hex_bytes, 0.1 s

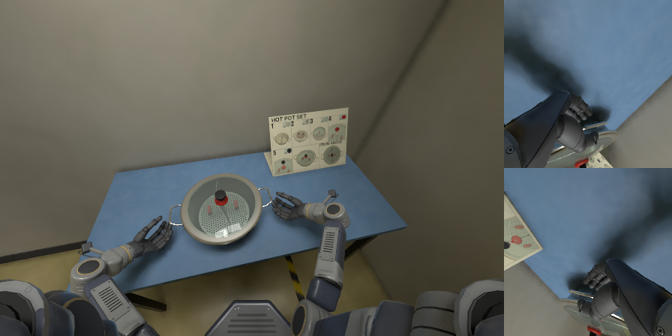R 110 622 412, -80 -5 59, -4 100 3, 31, tips 15 24 124, 21 70 125, 4 70 125, -12 71 121, -27 73 109. L -338 623 302, 44 -6 90, -3 -100 -5, 32, tips 15 -24 124, 21 -70 125, 4 -70 125, -12 -71 122, -28 -73 109. Base. Head 0 47. Camera 1490, 0 73 68, 100 0 0

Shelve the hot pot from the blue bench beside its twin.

80981D883800800800AB480080080080080080080080080080080080080080080080B7F7885800800800AC0800800800800800800800800800800800800800800800800800800800800
